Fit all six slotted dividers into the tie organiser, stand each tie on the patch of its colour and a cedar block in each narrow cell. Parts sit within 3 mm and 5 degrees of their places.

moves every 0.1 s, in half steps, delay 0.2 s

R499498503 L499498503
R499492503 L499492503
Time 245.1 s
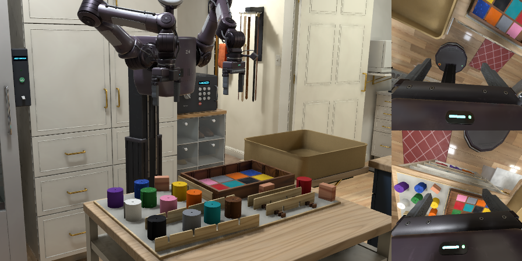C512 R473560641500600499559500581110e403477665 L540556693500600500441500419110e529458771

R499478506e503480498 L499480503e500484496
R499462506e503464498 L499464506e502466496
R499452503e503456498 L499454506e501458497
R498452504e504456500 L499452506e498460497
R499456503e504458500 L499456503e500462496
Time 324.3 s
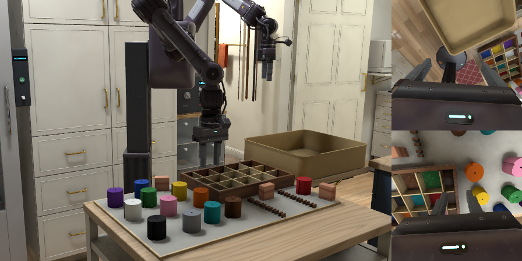C512 R512602582500600499417499445046e462477593 L575543702500600500501500400110e521444758

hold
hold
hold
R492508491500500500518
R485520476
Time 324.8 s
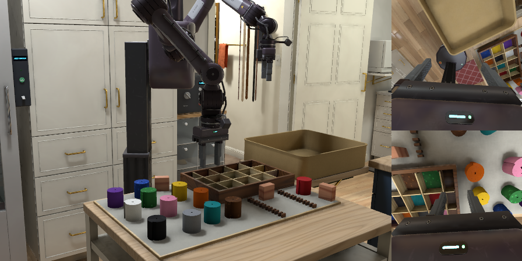C512 R512602582500600500417500445046e462477593 L575542702500600500501500400110e521444758

R479528468
R474530464
R476528466
R479524471
R483520478
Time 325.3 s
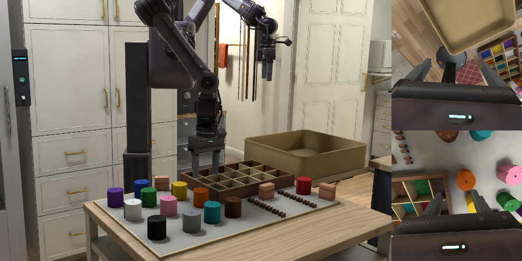C512 R507610573500600500416500445064e465479591 L575542702500600500501500400110e521444758

R487514484
R493506493
R496500498
hold
hold
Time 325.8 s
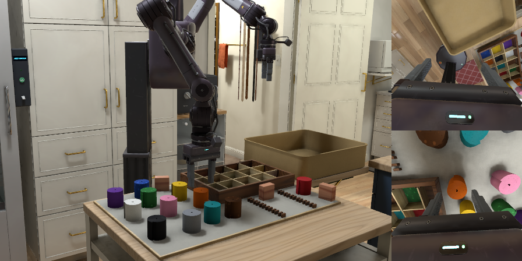C512 R504613569500600500417500445064e466481590 L575542702500600500501500400110e521444758

R499514503
R501528502
R500530500
R498524501
R497512502
hold
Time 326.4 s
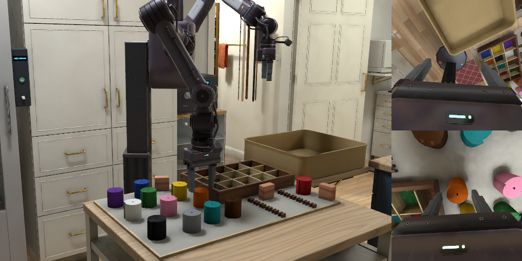C512 R505619569500600500417500445064e469486588 L575542702500600500501500400110e521444758

hold
hold
R499498503500500500482
hold
hold
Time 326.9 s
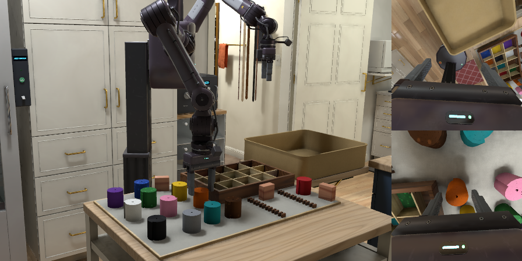C512 R505620569500600500416500445064e469486588 L575542702500600500501500400110e521444758

hold
hold
hold
R497494502
R497476502499500498490
R500456504
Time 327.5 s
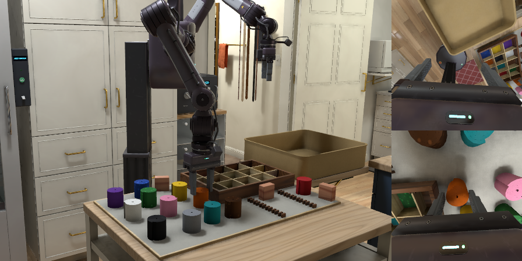C512 R505620569500600500416500445051e469486588 L575543702500600500501500400110e521444758

R509438518500500500500
R519430537e471470518
R535442561
R545460578
R549476587
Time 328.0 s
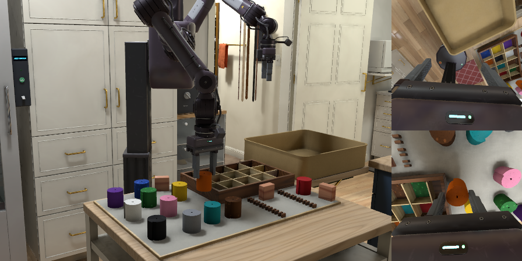C512 R510605577500600499416500445051e463478593 L575542702500600500501500400110e521444758

R550488592
R548496593
R545498592
R544498593
R543498596
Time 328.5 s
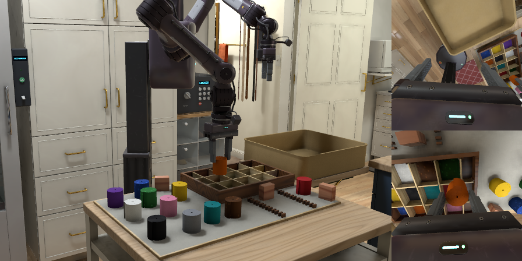C512 R524601601500600499417500445051e468483589 L575543702500600500501500400110e521444758

R541500597
R539502594
R536504589
R532504582
R524508570
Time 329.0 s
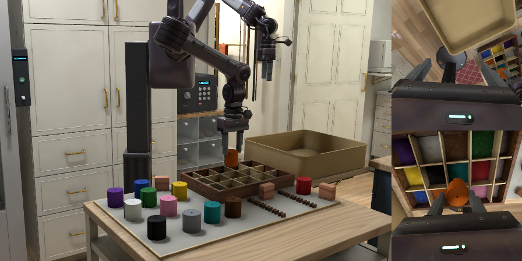C512 R535602627500600500417500445051e484503584 L575542702500600500501500400110e521444758

R519514559
R513518542
R505520526
R500514512
hold
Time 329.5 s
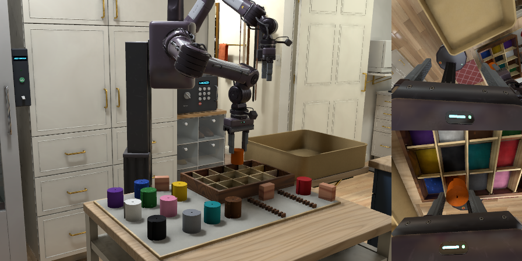C512 R541606641500600500417500445051e496519586 L575543702500600500501500400110e520444758

hold
hold
R497512502
R497530502
R497538502
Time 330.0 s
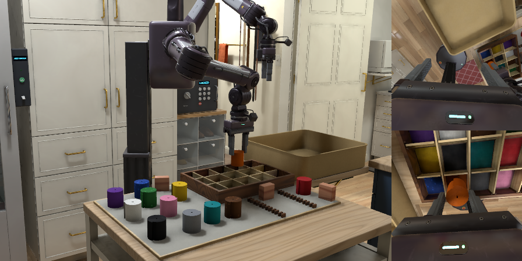C512 R541608641500600500417500445051e496520586 L575542702500600500501500400110e520444758

R497540502
R497532502500500500500
R497522502
R498510501
hold
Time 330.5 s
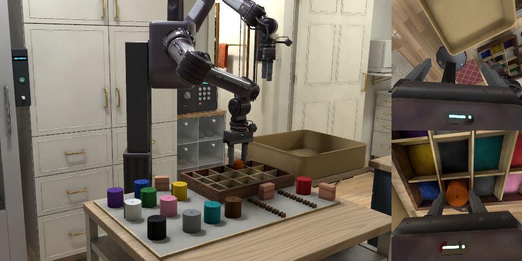C512 R541618641500600500417500445051e497524587 L575543702500600500501500400110e520444758

hold
hold
R499500503500500500513
hold
hold
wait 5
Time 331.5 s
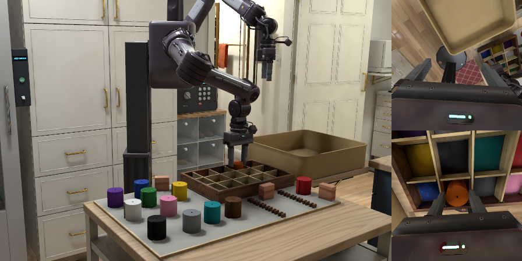C512 R541618641500600500417500445056e497524587 L575542702500600500501500400110e521444758

R497498502
hold
R499486498
R504468495
R522462483
R550468463
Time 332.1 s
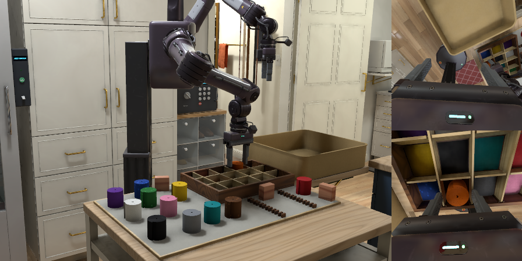C512 R541615640500600500417500445064e497523587 L575542702500600500501500400110e520444758

R570480446
R579490437e518500502
R580496436
R580496436
R578498436
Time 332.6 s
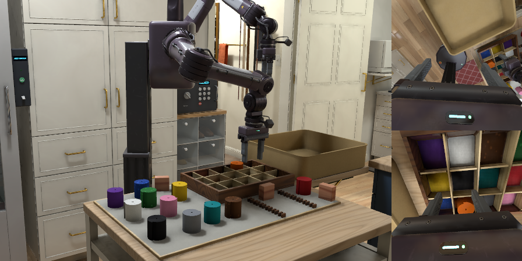C512 R560611625500600500417500445064e501522588 L575543702500600500501500400110e520444758

R579498437e546502516
R579498437e552494519
R575496440
R563502447
R554504455
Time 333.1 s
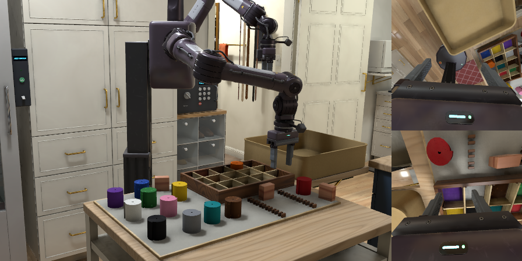C512 R581611608499600500417500445064e513524593 L575542702500600500501500400110e520444758

R542506466
R528508477
R516508487
R504504495
hold
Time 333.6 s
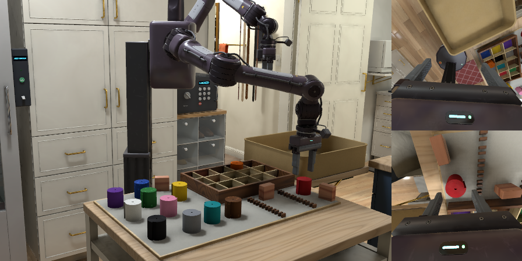C512 R593613598499600500417499445064e523526598 L575543702500600500501500400110e520444759

hold
hold
R497512507
R497526507
R496530505501500497500
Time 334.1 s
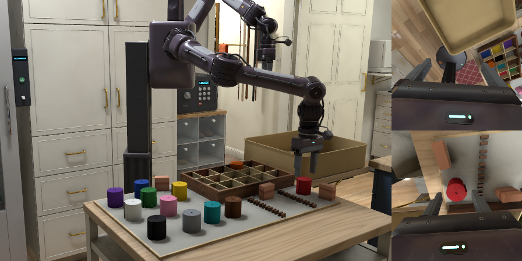C512 R594614598500600500417500445064e523526599 L575542702500600500501500400110e520444759

R497524502
R497510502
hold
hold
hold
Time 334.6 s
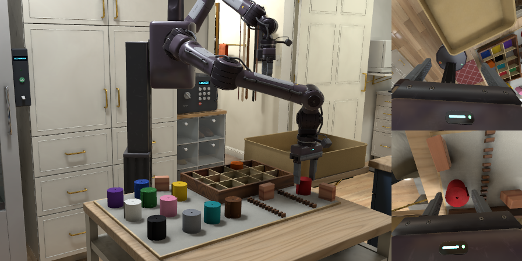C512 R594620598501600500417501445064e523528599 L575543702500600500501500400110e520444759

R498498501500500500481
hold
hold
hold
hold
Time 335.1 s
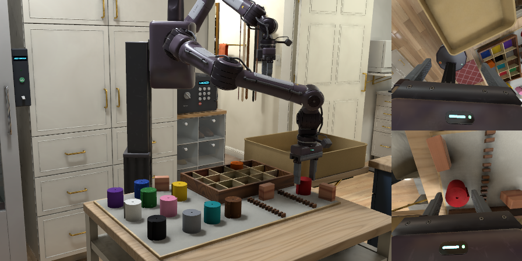C512 R594620598500600500417501445052e523528599 L575542702500600500501500400110e520444759

hold
R497494502
R497474502500500500490
R493450504
R474432505e480466477
R449426506e463452465
R421442510e438456459
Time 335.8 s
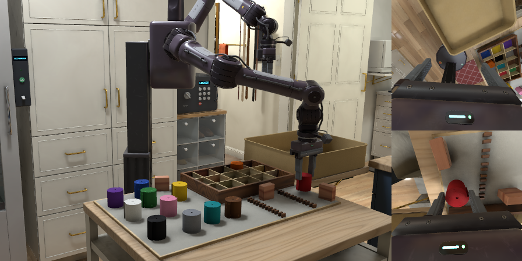C512 R592611598501600500417501445051e520524596 L575543702500600500501500400110e520444759

R399462513e425462461
R390478514
R392488513
R393496515
R391498516
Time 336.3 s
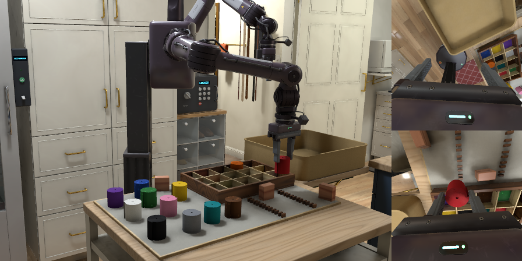C512 R566601601501600500417501445051e496512585 L575542702500600500501500400110e520444759

R390498514
R392498513
R396502512
R405504511
R421508510
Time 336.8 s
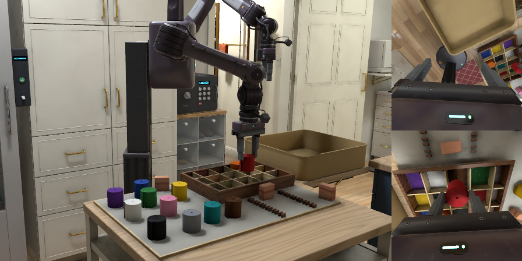C512 R539601604501600500417501445051e473499585 L575542702500600500501500400110e520444758

R434514509
R454520506
R472520504
R485512503
hold
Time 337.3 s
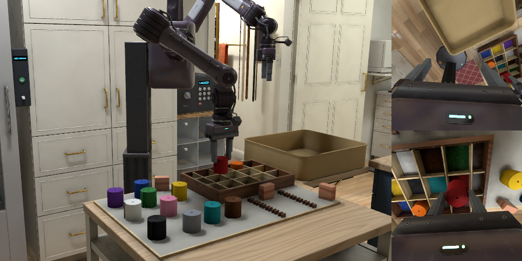C512 R521605606501600500417501445051e464491588 L575542702500600500501500400110e521444758

hold
hold
R498514501498500501500
R500532500
R500540500
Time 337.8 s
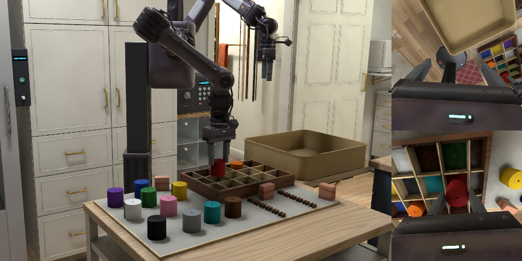C512 R520608606500600500417500445051e465492588 L575542702500600500501500400110e521444758

R498540501
R497534502
R497522502
R495510503
hold
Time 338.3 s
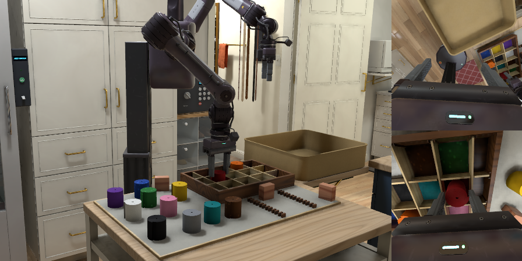C512 R520618606500600500417500445051e471496586 L575543702500600500501500400110e521444758

hold
hold
R500498500500500500513
hold
hold
hold
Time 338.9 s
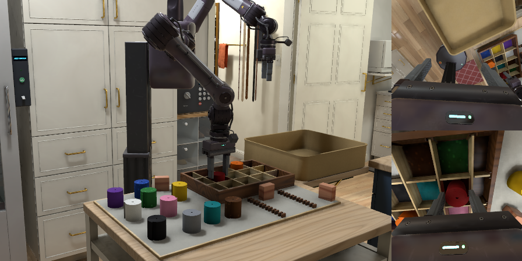C512 R520618606500600500417500445051e471496586 L575542702500600500501500400110e521444758

hold
hold
R498496504
R498478504
R492460498
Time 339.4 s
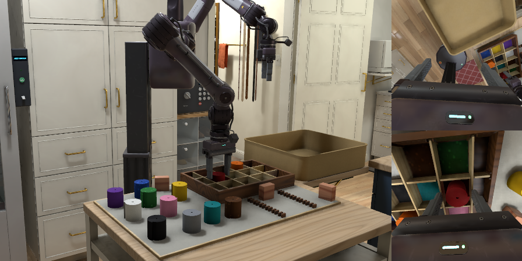C512 R520618606500600500417500445064e471496586 L575543702500600500501500400110e521444758

R465460480e453470516
R439472461
R423486450
R416494444
R419498445
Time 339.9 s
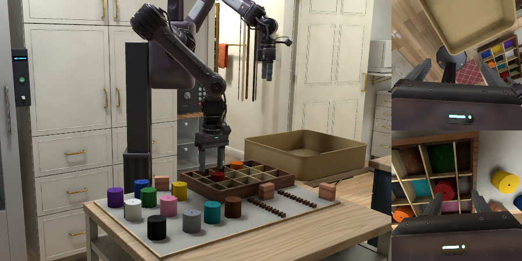C512 R509611598500600500417500445064e459486591 L575542702500600500501500400110e520444758

R427498450e467474523
R438500459
R448504467
R459508477
R471512485
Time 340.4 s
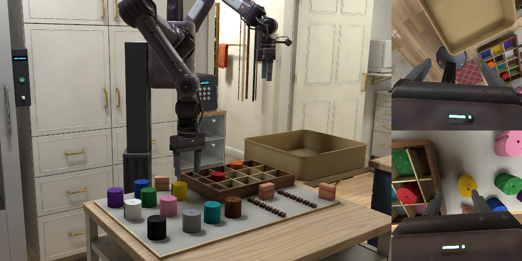C512 R491611585500600500417500445064e451478597 L575543702500600500501500400110e521444758

R486508493
hold
hold
hold
R498514501
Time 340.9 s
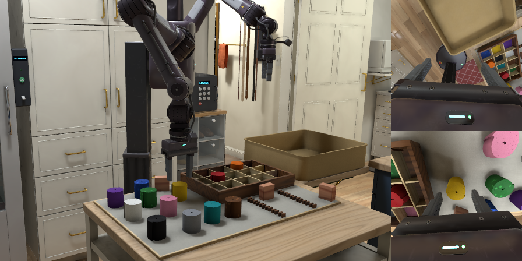C512 R487613583500600500417500445064e451479597 L575543702500600500501500400110e521444758

R500530500
R498530501
R498524501
hold
R499502503
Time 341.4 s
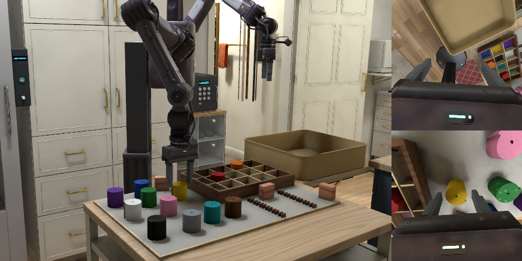C512 R487619582500600500417500445064e454483594 L575542702500600500501500400110e521444758

hold
hold
R498498501500500500481
hold
hold
